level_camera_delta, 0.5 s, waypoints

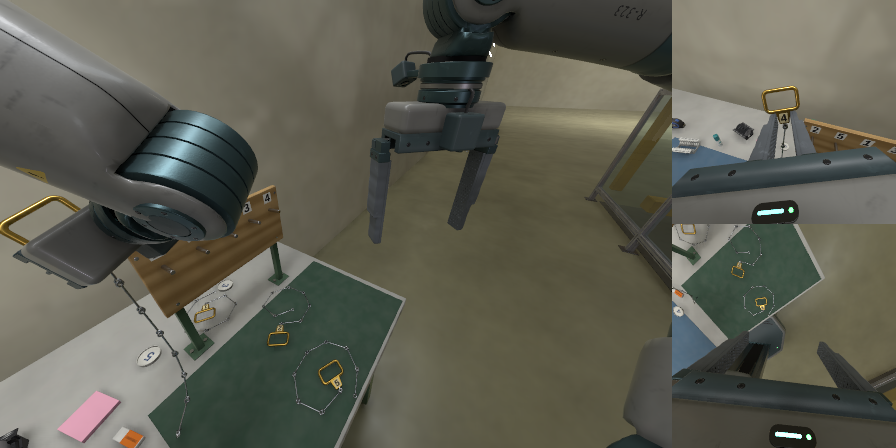R 124 184 287, 0 100 0, 97 0 26, 128. L -320 167 228, -86 42 30, 23 -21 95, 24. Base. Camera 1450, 0 53 85, 100 0 0

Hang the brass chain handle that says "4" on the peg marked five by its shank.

R500500500500500500500 L575673616485535527476 B500500500
